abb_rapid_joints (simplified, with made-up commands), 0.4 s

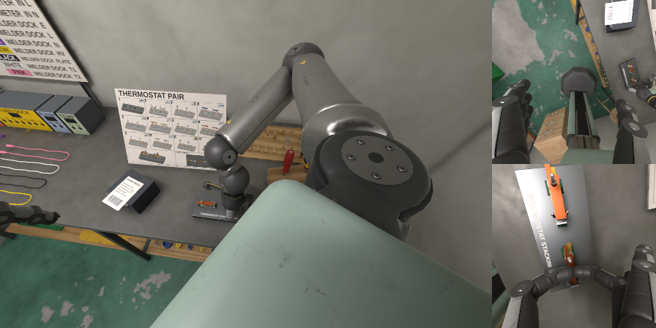R joints 88 57 -120 140 -74 -35 -124, 324 -278 41, 16 -10 -98, 41 -90 16, 0, tips 0 -9 128, 23 94 136, 0 6 130, -23 87 141. L joints 147 28 -111 120 -71 46 -89, 398 102 402, 0 0 -100, 0 -100 0, 126, tips 0 76 145, 23 -74 147, 0 -74 147, -23 -74 147. Torso joints 774. Base. Head -52 52. Camera 100 -60 674, 38 -48 -79, -79 -62 0
T_ROB_R: MoveAbsJ [87.5,57.3,-119.8,140.3,-74.2,-35.1,-123.8], v10, fine, tool0;
T_ROB_R: g_MoveTo 0.0;
T_ROB_R: Set_thumb [0.0,-8.5,127.7];
T_ROB_R: Set_index [23.0,94.1,136.4];
T_ROB_R: Set_middle [0.0,6.3,130.0];
T_ROB_R: Set_ring [-23.0,87.0,140.7];
T_ROB_L: MoveAbsJ [146.7,27.7,-110.8,120.4,-70.6,46.3,-88.5], v10, fine, tool0;
T_ROB_L: g_MoveTo 126.1;
T_ROB_L: Set_thumb [0.0,75.7,144.9];
T_ROB_L: Set_index [23.0,-74.0,146.6];
T_ROB_L: Set_middle [0.0,-74.0,146.6];
T_ROB_L: Set_ring [-23.0,-74.0,146.6];
Set_torso [774.3];
Set_base [0.0,0.0,0.0];
Set_head [-52.0,52.1];

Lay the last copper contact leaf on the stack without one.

T_ROB_R: MoveAbsJ [87.5,57.2,-119.8,140.3,-74.2,-35.1,-123.8], v10, fine, tool0;
T_ROB_R: g_MoveTo 11.3;
T_ROB_R: Set_thumb [0.0,-17.6,128.7];
T_ROB_R: Set_index [23.0,101.1,130.4];
T_ROB_R: Set_middle [0.0,15.3,130.1];
T_ROB_R: Set_ring [-23.0,99.0,131.7];
Set_base [0.2,0.2,0.0];
